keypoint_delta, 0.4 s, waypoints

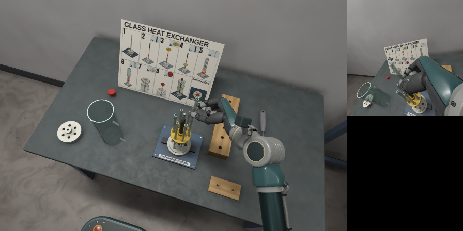R 90 588 316, -82 52 24, 29 2 96, 0, tips 16 36 124, 16 56 125, 6 45 63, -10 43 56, -22 42 51. Base. Camera 918, 4 89 46, 100 -4 0

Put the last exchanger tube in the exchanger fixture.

R500511499500499502500499502t501510497i501490497m500500500r500499500l500500500 B500500500
